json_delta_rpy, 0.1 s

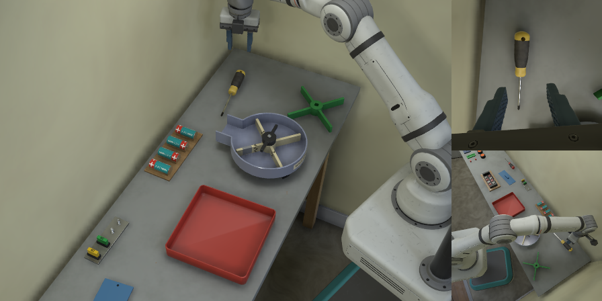R 757 -33 178, -1 -1 -100, -81 -59 1, 47. Base. Camera -208 954 1268, 48 -46 -75, -69 -72 0

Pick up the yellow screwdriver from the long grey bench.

{"arm": {"position": {"x": 1.8, "y": 0.7, "z": -14.6}, "rotation": {"roll": 0.0, "pitch": 0.3, "yaw": -1.4}}}
